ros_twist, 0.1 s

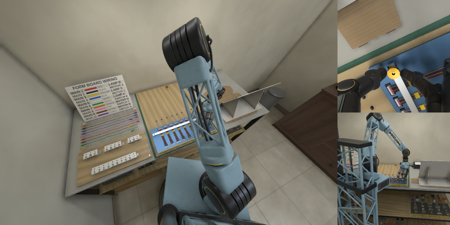R 586 -23 54, 0 1 -100, -100 -2 0, 27, tips 0 -26 176, 30 106 172, 0 24 178, -30 100 174. Base. Head 7 54. Camera 13 212 828, 59 7 -81, 12 -99 0

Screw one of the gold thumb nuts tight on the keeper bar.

twist: {linear: {x: 0.000, y: 0.000, z: 0.000}, angular: {x: 0.00, y: 0.00, z: 0.18}}
gripper: {position: 0.028}
thumb: {thumb_x: 0.000, thumb_y: 0.000, thumb_z: 0.000}
index: {index_x: 0.000, index_y: 0.038, index_z: -0.026}
middle: {middle_x: 0.000, middle_y: 0.000, middle_z: 0.000}
ring: {ring_x: 0.000, ring_y: 0.068, ring_z: -0.045}
cmd_vel: {linear: {x: 0.000, y: 0.000}, angular: {z: 0.00}}
head: {pan: 0.00, tilt: 0.00}
